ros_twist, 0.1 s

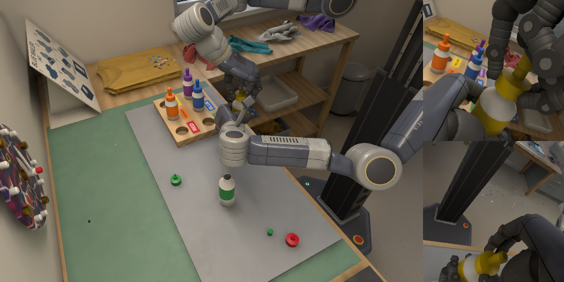R 451 -112 264, -2 -1 -100, -91 42 2, 24, tips 15 26 124, 24 66 126, 6 64 125, -10 43 56, -22 42 50. L 433 -125 181, -82 -33 -46, -36 93 -2, 18, tips 16 -28 124, 23 -59 125, 7 -62 125, -10 -43 56, -22 -42 51. Base. Camera 804 423 731, -31 -63 -71, -89 45 -1

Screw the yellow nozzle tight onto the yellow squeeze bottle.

right_twist: {linear: {x: 0.004, y: -0.004, z: -0.019}, angular: {x: -0.04, y: -0.07, z: 0.53}}
right_gripper: {position: 0.009}
right_thumb: {thumb_x: 0.000, thumb_y: 0.000, thumb_z: 0.000}
right_index: {index_x: 0.000, index_y: 0.000, index_z: 0.000}
right_middle: {middle_x: 0.000, middle_y: 0.000, middle_z: 0.000}
right_ring: {ring_x: 0.000, ring_y: 0.000, ring_z: 0.000}
right_little: {little_x: 0.000, little_y: 0.000, little_z: 0.000}
left_twist: {linear: {x: -0.001, y: 0.010, z: 0.005}, angular: {x: 0.00, y: 0.01, z: -0.29}}
left_gripper: {position: 0.003}
left_thumb: {thumb_x: 0.001, thumb_y: -0.011, thumb_z: -0.010}
left_index: {index_x: -0.004, index_y: 0.017, index_z: -0.010}
left_middle: {middle_x: -0.005, middle_y: 0.015, middle_z: -0.011}
left_ring: {ring_x: 0.000, ring_y: 0.000, ring_z: 0.000}
left_little: {little_x: 0.000, little_y: 0.000, little_z: 0.000}
cmd_vel: {linear: {x: 0.000, y: 0.000}, angular: {z: 0.00}}
